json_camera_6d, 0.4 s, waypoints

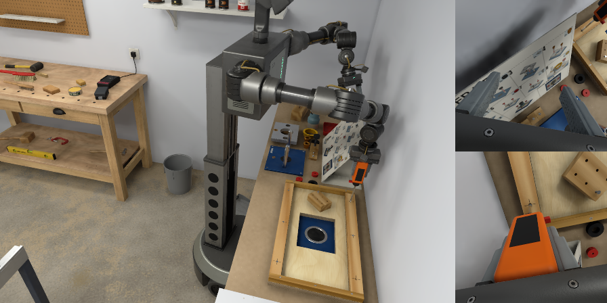R 555 91 1415, -2 82 57, -97 -15 19, 42. L 604 -244 1609, 21 97 12, -89 25 -39, 80. Base. Camera 1064, 2 -82 -56
{"right": {"position": [0.555, 0.091, 1.415], "rotation": [-0.241, 0.554, -0.797, -0.970, -0.153, 0.187], "gripper": 0.042}, "left": {"position": [0.604, -0.244, 1.609], "rotation": [0.411, 0.027, -0.911, -0.886, 0.246, -0.393], "gripper": 0.080}, "base": [0.000, 0.000, 0.000]}

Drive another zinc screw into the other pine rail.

{"right": {"position": [0.556, 0.106, 1.425], "rotation": [-0.249, 0.558, -0.792, -0.968, -0.162, 0.190], "gripper": 0.032}, "left": {"position": [0.607, -0.242, 1.608], "rotation": [0.414, 0.032, -0.910, -0.886, 0.243, -0.395], "gripper": 0.079}, "base": [0.001, 0.000, 0.001]}
